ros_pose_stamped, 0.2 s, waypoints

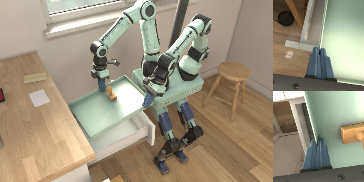R -109 -477 151, 1 -5 -100, 100 3 1, 3. L 145 -363 169, 2 -46 -89, -100 -3 0, 3. Camera 811 -827 914, -66 41 -63, 53 85 -1
right_pose: {position: {x: -0.1088, y: -0.4765, z: 0.1511}, orientation: {x: 0.696, y: 0.718, z: -0.014, w: 0.020}}
right_gripper: {position: 0.0025}
left_pose: {position: {x: 0.1447, y: -0.3633, z: 0.1686}, orientation: {x: 0.698, y: -0.675, z: 0.173, w: 0.164}}
left_gripper: {position: 0.0025}

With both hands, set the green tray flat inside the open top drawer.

right_pose: {position: {x: -0.1094, y: -0.5023, z: 0.1251}, orientation: {x: 0.696, y: 0.718, z: 0.007, w: -0.003}}
right_gripper: {position: 0.0000}
left_pose: {position: {x: 0.1439, y: -0.3910, z: 0.1489}, orientation: {x: 0.703, y: -0.680, z: 0.154, w: 0.142}}
left_gripper: {position: 0.0000}
